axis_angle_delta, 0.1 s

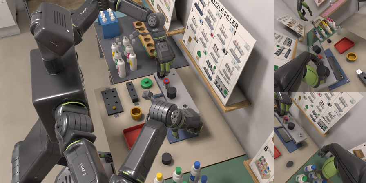R 391 -296 316, -1 0 -100, 94 34 -1, 45, tips 15 17 124, 24 77 125, 7 77 125, -10 40 66, -21 39 60. L 450 109 220, -1 1 -100, -8 100 1, 33, tips 16 -22 124, 24 -69 125, 6 -70 124, -10 -42 56, -22 -41 51. Base. Camera 126 -814 1151, 15 66 -74, 96 -27 -5

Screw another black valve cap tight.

right position: 0.0 0.0 0.0; rotation: 0.06 0.40 -0.91 0.1; gripper: 4.5; thumb: 0.0 0.0 0.0; index: 0.0 0.0 0.0; middle: 0.0 0.0 0.0; ring: 0.0 0.0 0.0; little: 0.0 0.0 0.0
left position: 0.0 -0.2 0.0; rotation: -0.01 0.02 -1.00 26.1; gripper: 1.8; thumb: 0.0 -2.2 -0.6; index: -0.1 0.8 -0.2; middle: -0.1 0.7 -0.2; ring: 0.0 0.0 0.0; little: 0.1 0.1 0.1
base: 0.0 0.0 0.0
